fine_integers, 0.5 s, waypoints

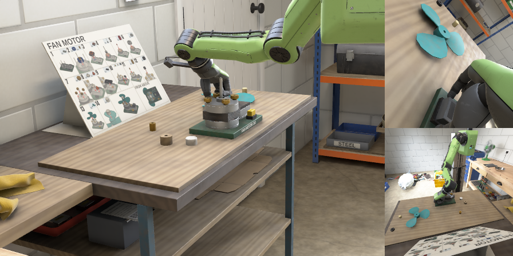R 404 -578 53, -21 11 -97, -34 -94 -3, 30, tips 15 16 124, 15 77 125, 7 44 73, -10 40 65. Base. Camera 150 1060 491, 19 -94 -29, -98 -19 -4
40396,-57774,5298,-30011,5269,3525,2950,1466,1570,12409,1516,7690,12510,669,4351,7298,-989,4032,6489,0,0,0

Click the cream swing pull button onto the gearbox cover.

40315,-57807,8868,-29721,6658,3642,2855,1466,1673,12409,1519,7748,12507,668,4362,7327,-988,4043,6503,0,0,0
